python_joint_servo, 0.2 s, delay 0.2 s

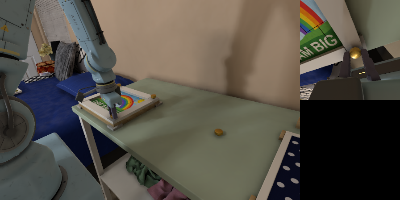R joints -26 26 -5 141 7 16 20, 362 122 53, 0 0 -100, -22 -98 0, 23. Torso joints 473. Base. Camera 106 -381 341, 60 67 -42, 71 -70 -10
arm.servo_j([-0.461, 0.456, -0.094, 2.454, 0.121, 0.272, 0.343])
arm.gripper.move(0.023)
torso.move(0.473)
base.move(0.000, 0.000, 0.000)

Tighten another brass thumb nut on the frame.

arm.servo_j([-0.531, 0.463, -0.191, 2.447, 0.284, 0.290, 0.586])
arm.gripper.move(0.000)
